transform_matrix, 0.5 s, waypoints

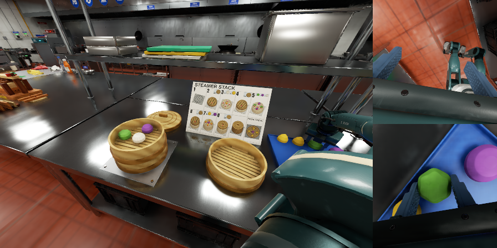R 168 -876 822, 3 -41 -91, -100 -6 0, 52. L 372 403 1208, 0 0 -100, 0 -100 0, 110. Base. Head -32 34. Camera 104 -46 1283, 70 -44 -56, -53 -85 0
right matrix: 0.058 -0.998 0.025 0.168 -0.912 -0.063 -0.406 -0.876 0.407 0.000 -0.913 0.822; gripper: 0.052
left matrix: 1.000 0.000 0.000 0.372 0.000 -1.000 0.000 0.403 0.000 0.000 -1.000 1.208; gripper: 0.110
base: 0.000 0.000 0.000
head: -0.558 0.594

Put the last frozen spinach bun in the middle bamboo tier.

right matrix: 0.055 -0.998 0.024 0.171 -0.912 -0.060 -0.406 -0.870 0.407 0.000 -0.914 0.851; gripper: 0.043
